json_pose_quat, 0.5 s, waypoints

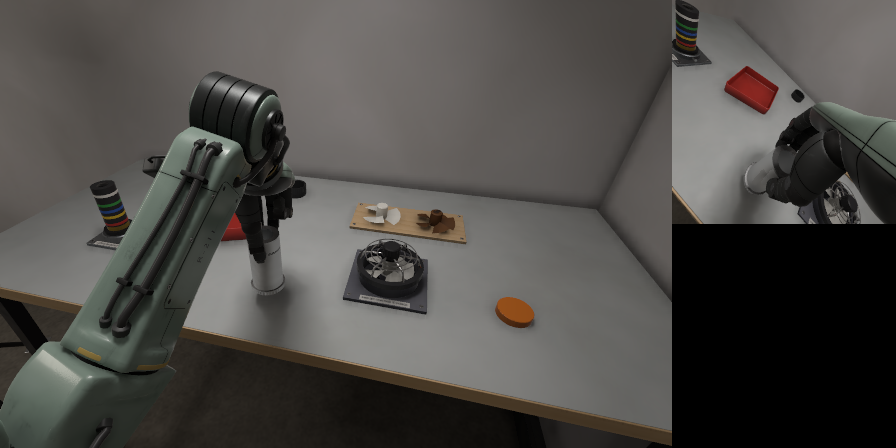R 379 239 991, 0 0 -100, 56 83 0, 44, tips 19 22 149, 31 84 150, 8 85 150, -13 50 68. Base. Camera 213 -198 1312, 49 68 -54, 82 -58 1
{"arm": {"position": [0.379, 0.239, 0.991], "rotation": [0.000, 0.291, 0.957, 0.000], "gripper": 0.044, "thumb": [0.019, 0.022, 0.149], "index": [0.031, 0.084, 0.150], "middle": [0.008, 0.085, 0.150], "ring": [-0.013, 0.050, 0.068]}, "base": [0.000, 0.000, 0.000]}

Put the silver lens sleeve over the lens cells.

{"arm": {"position": [0.361, 0.283, 1.013], "rotation": [0.000, 0.224, 0.975, 0.000], "gripper": 0.029, "thumb": [0.021, 0.042, 0.145], "index": [0.030, 0.074, 0.147], "middle": [0.007, 0.075, 0.147], "ring": [-0.013, 0.051, 0.067]}}
